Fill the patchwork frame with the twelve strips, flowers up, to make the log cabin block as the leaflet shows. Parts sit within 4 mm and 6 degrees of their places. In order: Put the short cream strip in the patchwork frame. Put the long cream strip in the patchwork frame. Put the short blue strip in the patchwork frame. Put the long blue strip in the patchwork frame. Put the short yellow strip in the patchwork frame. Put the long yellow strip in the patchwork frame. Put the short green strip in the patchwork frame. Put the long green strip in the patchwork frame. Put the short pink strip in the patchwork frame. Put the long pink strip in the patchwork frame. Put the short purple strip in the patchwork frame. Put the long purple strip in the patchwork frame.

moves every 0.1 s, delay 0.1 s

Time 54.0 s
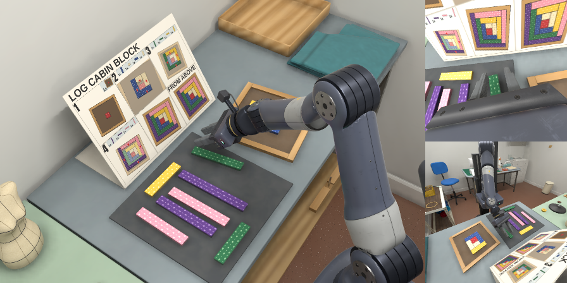C548 R489759477428566522532504595037e561659416

R486500484500481501500
R486500484500481501500
R487500484501481501500
R487500485501481501500
R487500485500481500500
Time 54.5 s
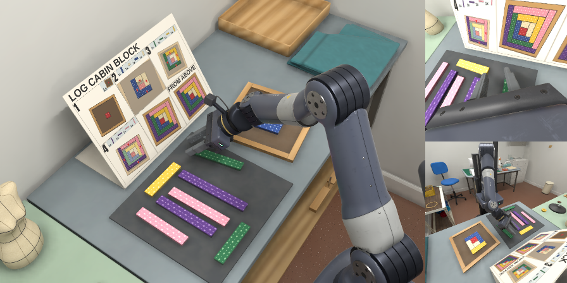C548 R481760469424564496497503600037e557663420

R487500485500481500500
R488501485501481500500
R489501486501481500500
R488500486501481500500
R488501485502481499500
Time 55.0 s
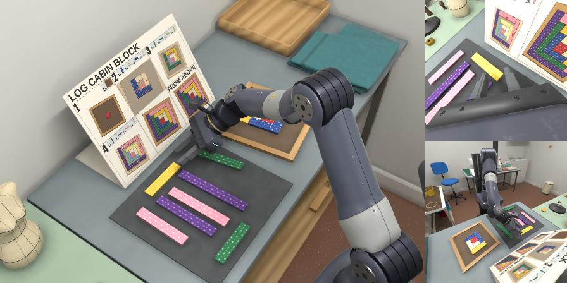C548 R474760461430565470462502593037e551669425

R489501485502481499500
R489501486502481499500
R489502486502481499500
R489501486502482499500
R490501487502484498500
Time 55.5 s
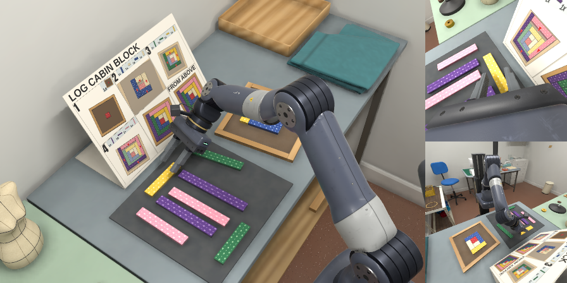C548 R468761454446568450432500573037e543677427

R492501490502487498500
R495502493502490499500
R498503496501494499500
R499504498
R500503499
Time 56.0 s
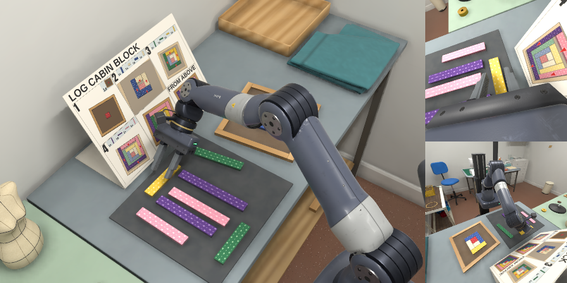C548 R464763450458570443420501559037e538682427

hold
hold
R501500500
hold
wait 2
R502504499500499500500
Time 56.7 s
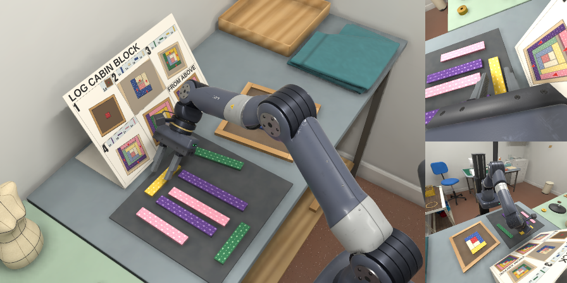C548 R464764450458570443420501560037e538682428

R503509498
R502509498
R501506499
R500503500
hold
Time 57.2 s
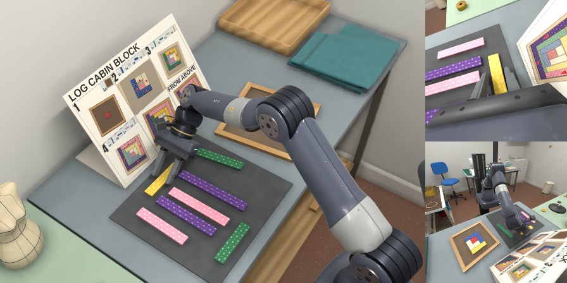C548 R465768449459570442419501559037e537683428

hold
R501499500500500501463
hold
R501499499500500500500
R501499499
hold
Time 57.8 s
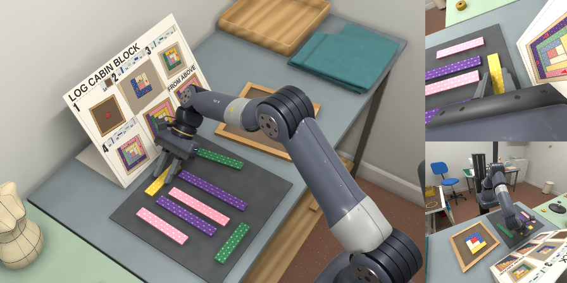C548 R465768449458570442419501559026e537683428

hold
R501491500501500501500
R503484502502502501500
R512484510501506501500
R522489519499511500500
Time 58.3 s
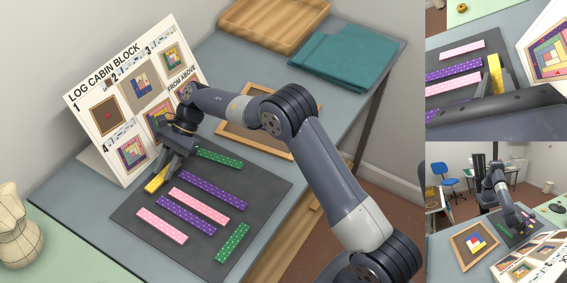C548 R467763451456571445422499562026e540679427

R529492528499516499500
R533494532499518498500
R535496532499519498500
R535496533499519499500
R536496533499519499500
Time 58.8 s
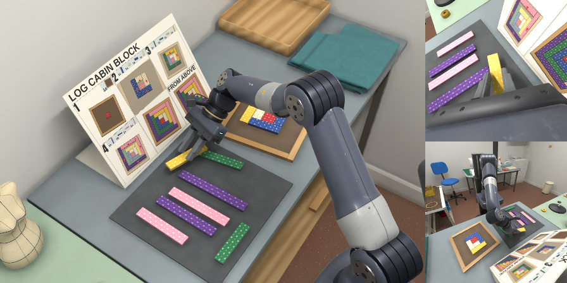C548 R484760468441571461446502584026e554672430

R536497533499519499500
R536497533500519499500
R537498534500520499500
R537499534500519500500
R538499535500519500500
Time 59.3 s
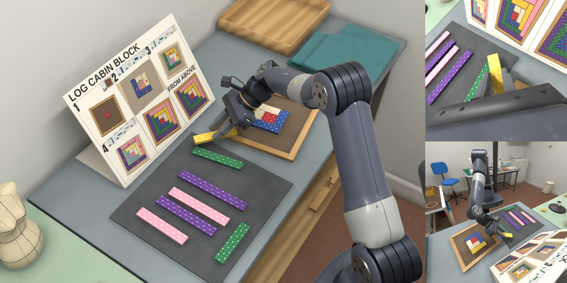C548 R503760486432571483479504598026e566668431

R538500535501519500500
R539500535501519499500
R539501536501520500500
R540501537501520500500
R541502536501519500500
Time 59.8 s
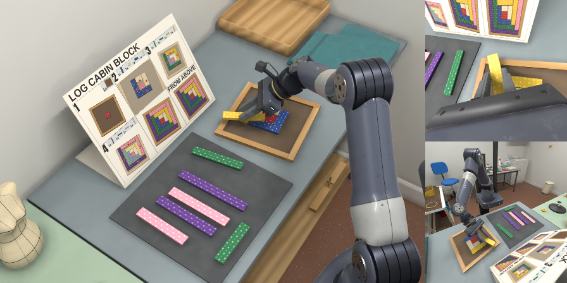C548 R524760505430571509515503599026e577668433

R541503537502519500500
R537503534502517500500
R532503529501515500500
R522504519501510500500
R513505511501506500500
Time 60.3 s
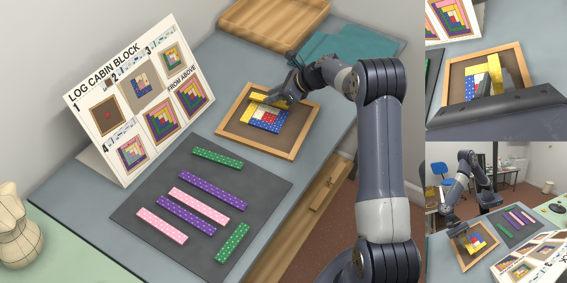C548 R542762522436571529542501591026e584670437

R506504505
R502503501
hold
hold
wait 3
R499503499500500501500
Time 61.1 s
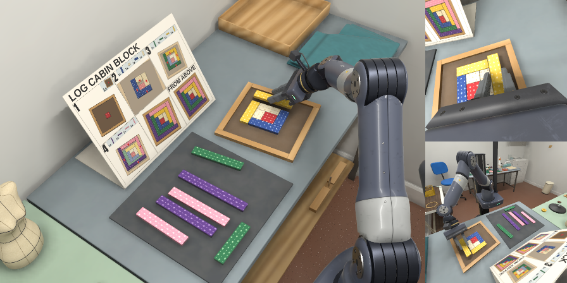C548 R543764523436571531545501590026e584671438

R498506499499500501500
R499506499
R500504499
R500503498
R499501497
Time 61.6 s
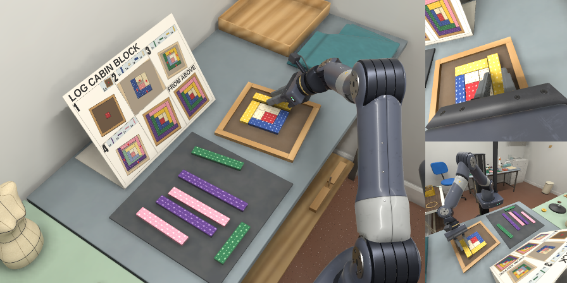C548 R543767523436570530544502590026e584672439

R499500497
R499499498500500500511
hold
hold
hold
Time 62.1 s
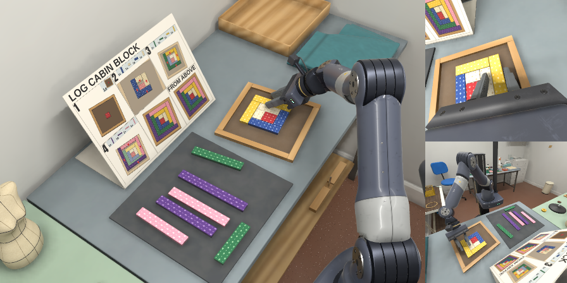C548 R542767522436570530544502590037e584672439

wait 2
R500493498501500500500
R499488493502499500500
R495489480501496499500
R491493466499492498500
R487494455499489497500
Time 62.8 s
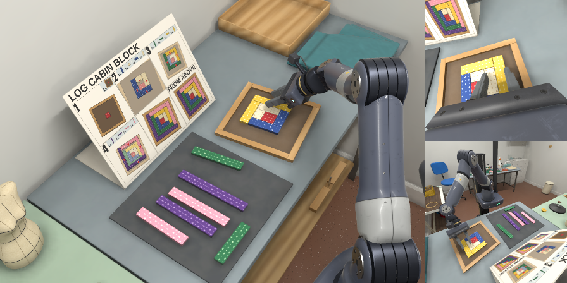C548 R541763517435571529541500591037e583667434

R486494449499488497500
R485495447499487497500
R486496447499486497500
R485496446499485498500
R486496447499486498500
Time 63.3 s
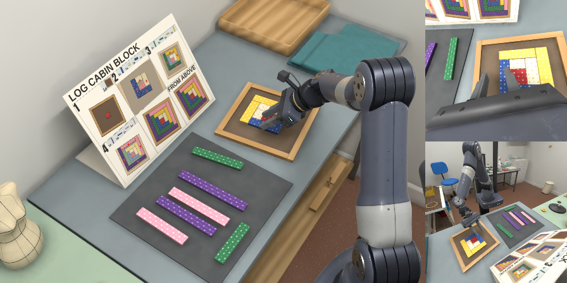C548 R533761490434574513519500598037e580657421

R485497447499485498500
R485498447499484498500
R486499447499484499500
R486499447500483499500
R486499447500482499500
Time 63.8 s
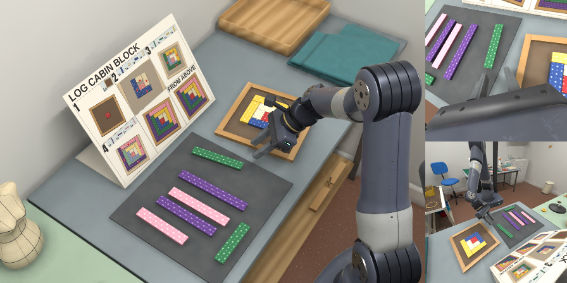C548 R526760464435576495494501600037e578652412

R486500448500482499500
R487501450500482500500
R487501451500482500500
R488501454499482500500
R489501456499482500500
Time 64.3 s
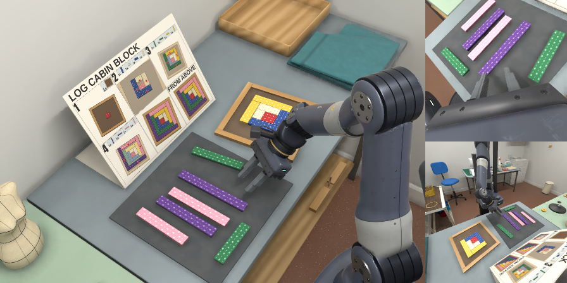C548 R519760436441577475461500592037e574649402

R490502457500482500500
R490502458500482500500
R490502460500482501500
R490502462500482501500
R492502467500484501500
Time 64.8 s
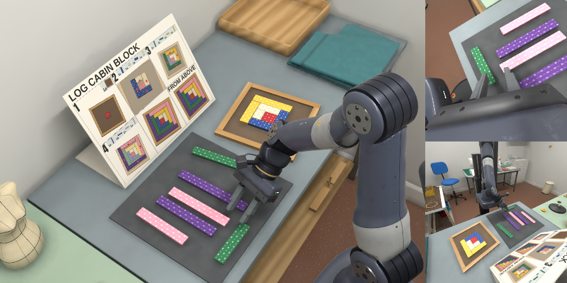C548 R512761411454577456430500572037e569648396

R494502473499487500500
R496503482499490500500
R498504490499494500500
R499504496
R500503499
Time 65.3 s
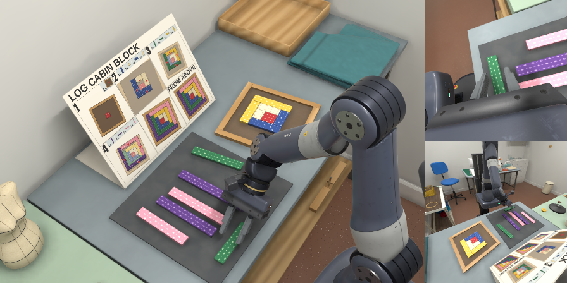C548 R510763401463577447418500558037e565649396

hold
hold
R500500500
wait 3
R502501499
R503503497
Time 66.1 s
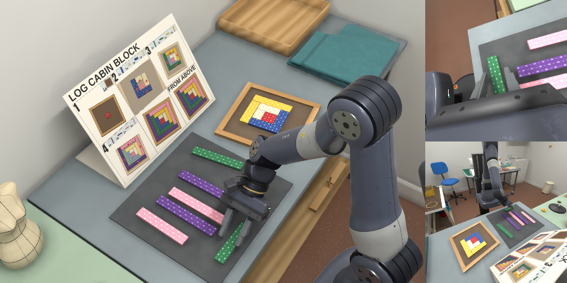C548 R510764401463576447418501558037e564649397

R503505498
R501507499
R501507500
R501506500
hold
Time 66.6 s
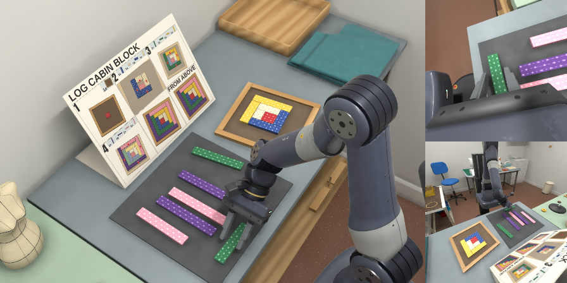C548 R510767400463576447418501558037e562650399

hold
hold
R500499500500500500463
hold
hold
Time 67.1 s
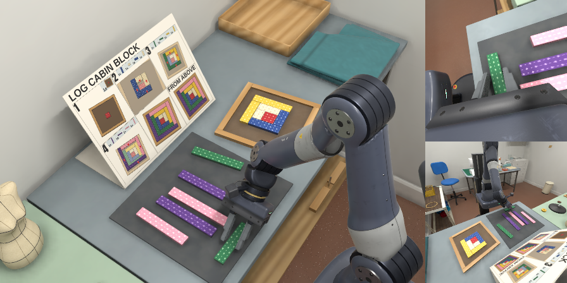C548 R510767400463576447418501558027e562650399

hold
hold
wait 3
R501495500501500501500
R501490500503501502500
R501487504504504503500
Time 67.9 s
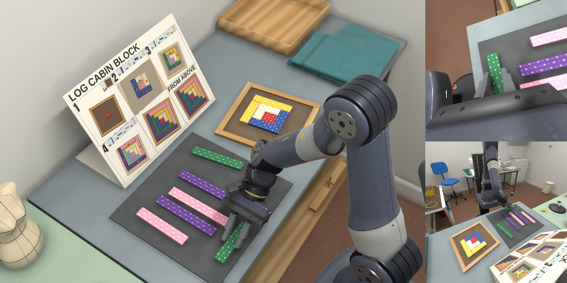C548 R510766400462577448418499558026e563650398

R501488509503508503500
R502491515503513502500
R502495519502517501500
R502497522502518501500
R503498522502518501500
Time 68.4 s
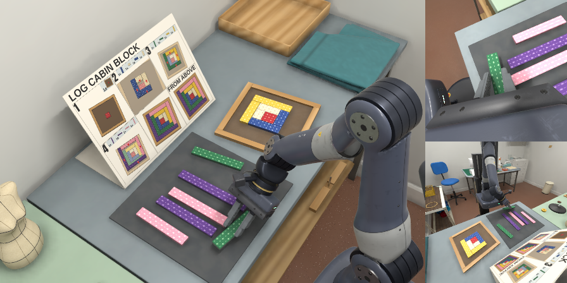C548 R511762408449578464435493576026e571646392

R503498522502518501500
R504498523502519501500
R504498524502519500500
R504497524502519500500
R505498524502519501500
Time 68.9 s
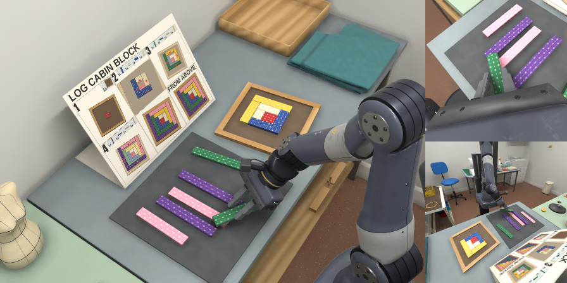C548 R513761421439578487465489593026e575645389

R506498525502518501500
R506498526501518500500
R506498526501519500500
R507498526501519501500
R508498526501518501500
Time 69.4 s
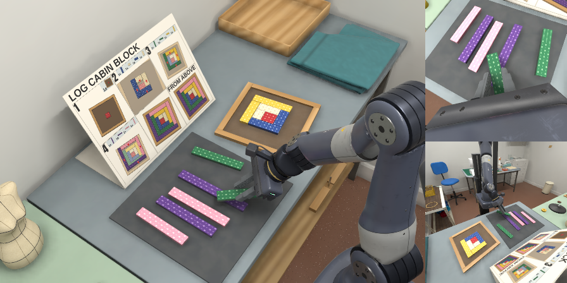C548 R516760435438578510500487599026e577644388

R509498526501518500500
R509499526501519500500
R510499526501519501500
R511499527501519501500
R511499527500518501500
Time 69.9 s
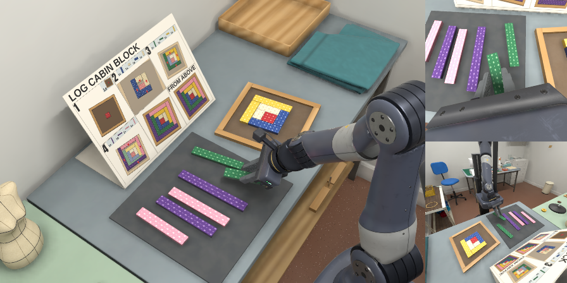C548 R520760447443577530530486594026e578645389

R511499526500518501500
R512499526500519501500
R513499526500519501500
R513499526500519501500
R513499525500519501500
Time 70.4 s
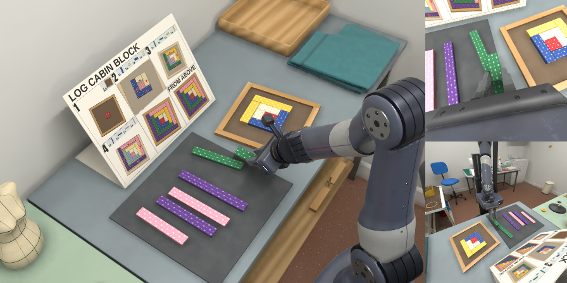C548 R527759462455576547561487579026e577645391

R514499525500519501500
R514499524500519501500
R514499524500519501500
R515500522500518501500
R515500522500518501500
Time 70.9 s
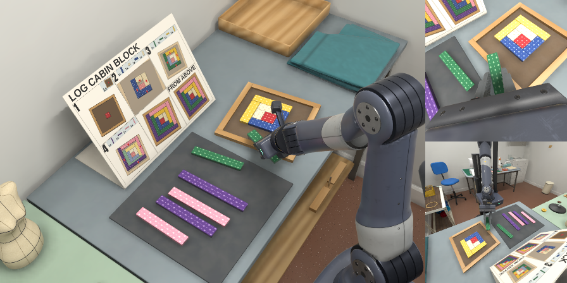C548 R534759475473576560584489553026e574647396

R516500522500519502500
R516500521500519502500
R516500521500519502500
R515500520500518501500
R515501519500518502500
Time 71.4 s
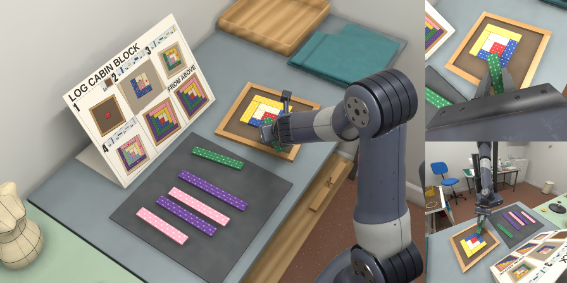C548 R543760488495575566598492517026e571650403

R515501518500518502500
R516501518500518502500
R516501518500519502500
R515501517500519503500
R515501516500518503500
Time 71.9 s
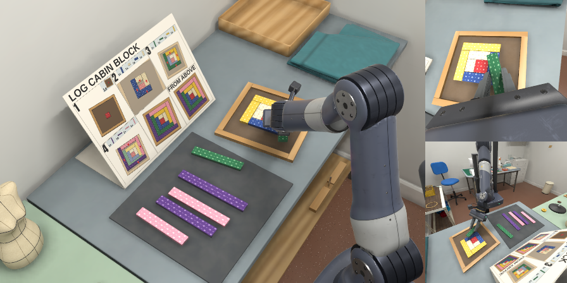C548 R551761497514576564598496483026e568653410

R515501516500518503500
R513502514500516502500
R510502511500513502500
R508502507500509501500
R505503504500506501500
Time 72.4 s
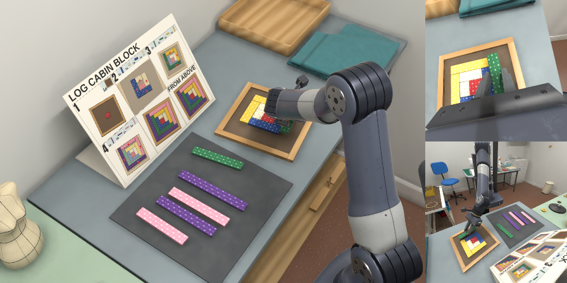C548 R557762504527577558591500458026e567656416

R502504502
R501503500
hold
hold
R500500500
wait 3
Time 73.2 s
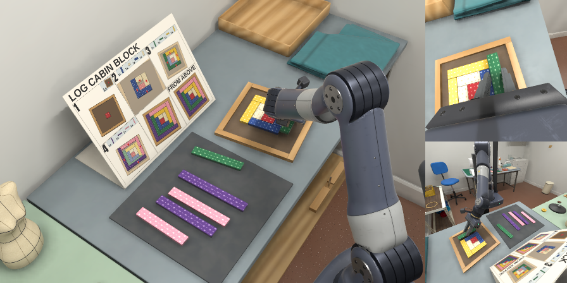C548 R558764505529577557589500455026e566658418

R501502499499501500500
R501505499
R500507500
R500506500
R498504500
R497502500
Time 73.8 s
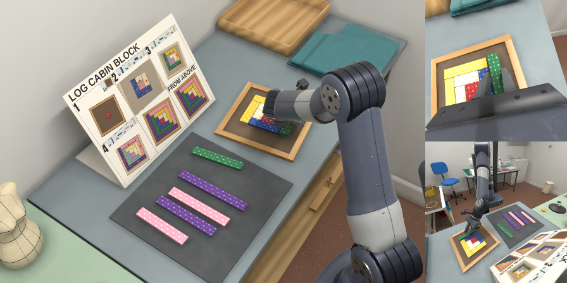C548 R558767505529577556589499454026e565659420

hold
R500500500500500500511
hold
hold
hold
hold
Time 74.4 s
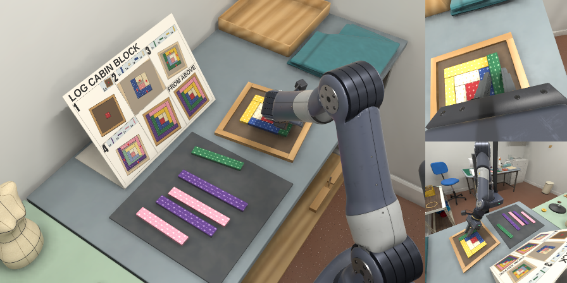C548 R557767505529577556589499455030e565660420

hold
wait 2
R499494499501499500500
R497488498502497501500
R493488495502493501500
R487492492501489500500
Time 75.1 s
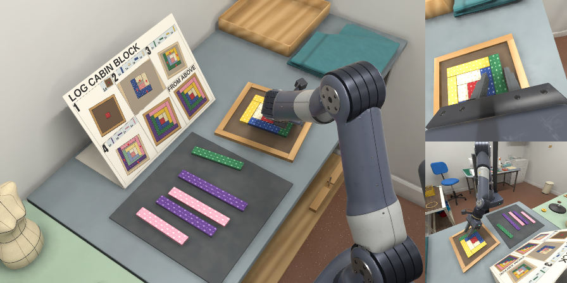C548 R556764505527577559590501457037e566657417

R482495489501485499500
R480495487502483499500
R480495486502482499500
R479495487501482500500
R478495487501481500500
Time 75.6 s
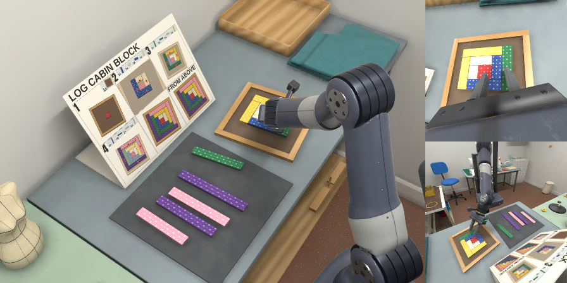C548 R546762498509575566599500486037e567654410

R478496487501482500500
R478497486501482500500
R478497486501482500500
R479498486501482500500
R478498486501482500500
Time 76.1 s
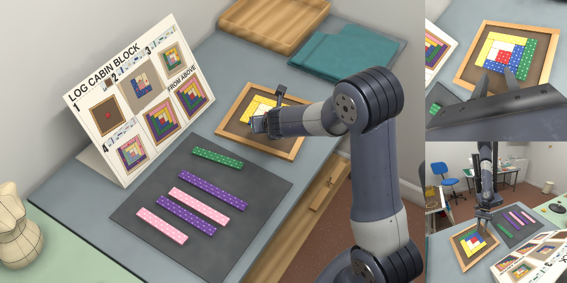C548 R534760491487574567598500519037e568651405

R478498486501482500500
R477499485500481501500
R478500485500481501500
R478500486500482500500
R478500486501482500500
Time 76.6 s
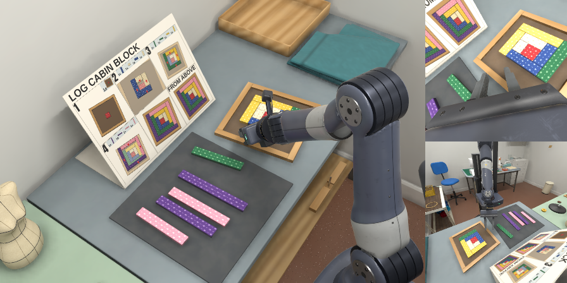C548 R522759483465573559586500551037e569650404

R477500485500482500500
R478501485500482500500
R478502485500481500500
R478503485500481501500
R479503485500482501500
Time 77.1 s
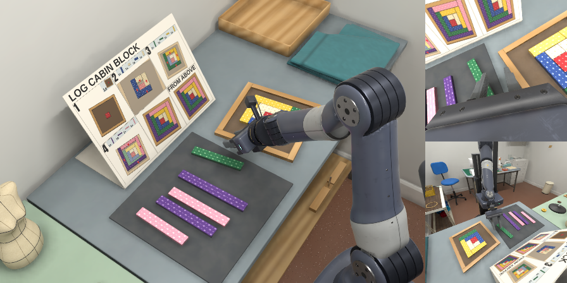C548 R511760476449573546566499575037e568651404

R481502487500484500500
R484502490500487500500
R489504493499491500500
R494504495499494500500
R497504497
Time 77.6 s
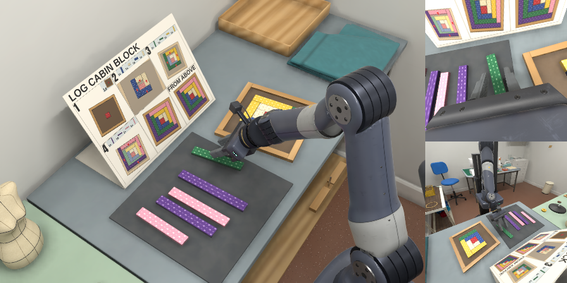C548 R501762470438573530544500590037e565653408

R500503499
R501502500
hold
hold
hold
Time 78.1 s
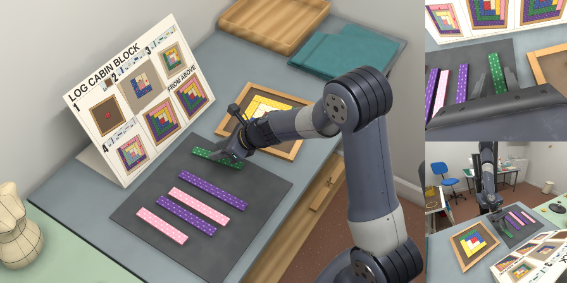C548 R500764470438573529542501591037e564654409

hold
R500505499
R500510499
R500511499
R500508500
hold
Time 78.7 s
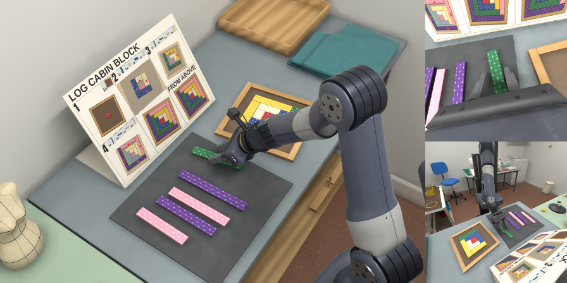C548 R500768469438573528542501591037e563656411

hold
R501499500
R501499500500500500463
hold
hold
hold
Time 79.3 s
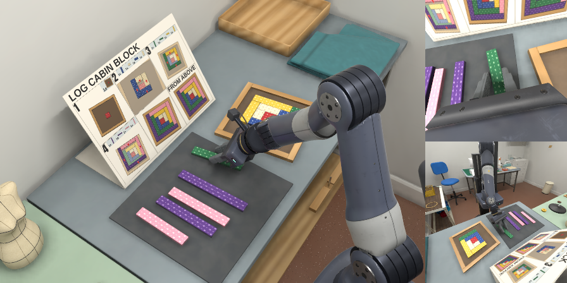C548 R500768469438573528542501591027e563656412

hold
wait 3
R501492500501500501500
R502483501503500502500
R508473504504500503500
R514466509505500503500
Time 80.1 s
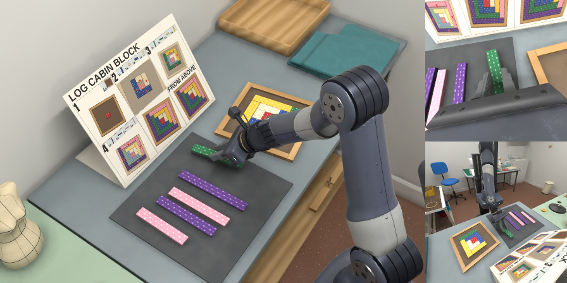C548 R501763470436571530542499591026e566653408

R522461515506501503500
R529462520506502503500
R536473525504501502500
R539488529502501499500
R538509529498501497500
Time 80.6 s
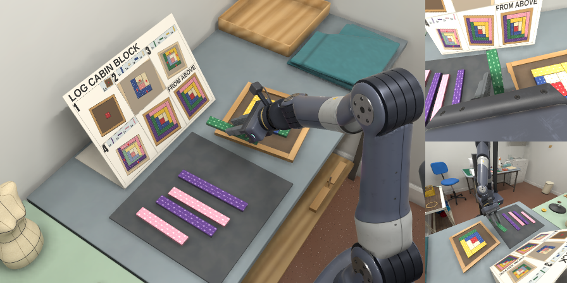C548 R516746480434565537544493590026e577649403

R534526526495501497500
R527533521493501497500
R521532516493501497500
R513524510495501498500
R507517505497500499500
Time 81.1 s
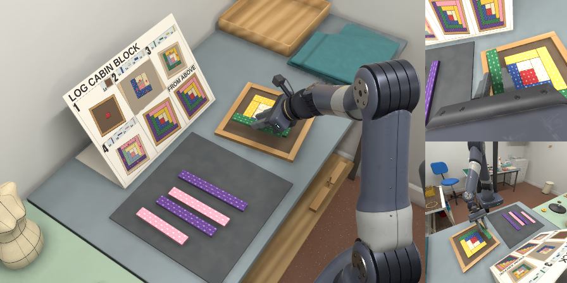C548 R531760492438572531545500589026e578656418

R503510502
R501505500
hold
R500500499
hold
